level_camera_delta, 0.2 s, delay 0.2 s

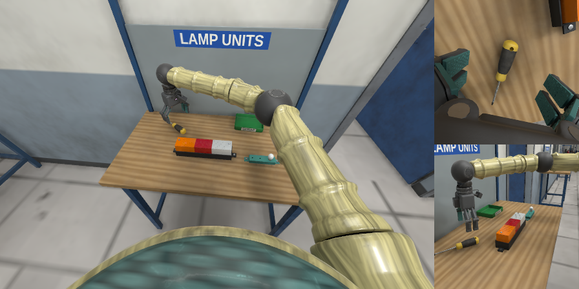R -219 544 714, 0 100 2, -69 2 -72, 112. Camera 653, 0 73 68, 100 0 0

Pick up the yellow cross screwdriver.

R500511503498500500500
